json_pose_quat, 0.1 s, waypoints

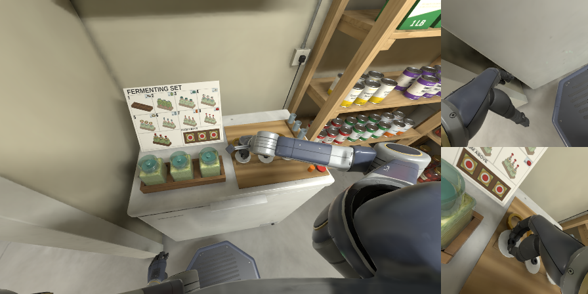R 469 -219 919, 0 0 -100, 100 -9 0, 14, tips 16 34 123, 23 62 124, 6 62 125, -10 40 60, -21 39 55. L 171 236 521, 0 0 -100, -100 1 0, 96, tips 15 12 123, 21 -106 124, 4 -106 125, -13 -107 122, -28 -104 102. Base. Head -14 52. Camera 105 -20 1483, 60 -15 -79, -25 -97 0
{"right": {"position": [0.469, -0.219, 0.919], "rotation": [0.003, -0.739, -0.674, 0.000], "gripper": 0.014, "thumb": [0.016, 0.034, 0.123], "index": [0.023, 0.062, 0.124], "middle": [0.006, 0.062, 0.125], "ring": [-0.010, 0.040, 0.060], "little": [-0.021, 0.039, 0.055]}, "left": {"position": [0.171, 0.236, 0.521], "rotation": [0.002, -0.705, 0.710, 0.001], "gripper": 0.096, "thumb": [0.015, 0.012, 0.123], "index": [0.021, -0.106, 0.124], "middle": [0.004, -0.106, 0.125], "ring": [-0.013, -0.107, 0.122], "little": [-0.028, -0.104, 0.102]}, "base": [0.000, 0.000, 0.000], "head": [-0.250, 0.901]}

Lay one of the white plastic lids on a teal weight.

{"right": {"position": [0.470, -0.194, 0.962], "rotation": [0.004, -0.739, -0.673, -0.004], "gripper": 0.000, "thumb": [0.016, 0.044, 0.120], "index": [0.023, 0.058, 0.123], "middle": [0.006, 0.055, 0.122], "ring": [-0.010, 0.041, 0.057], "little": [-0.021, 0.039, 0.053]}, "left": {"rotation": [-0.001, -0.707, 0.707, 0.000]}, "base": [0.000, 0.000, 0.001], "head": [-0.233, 0.887]}
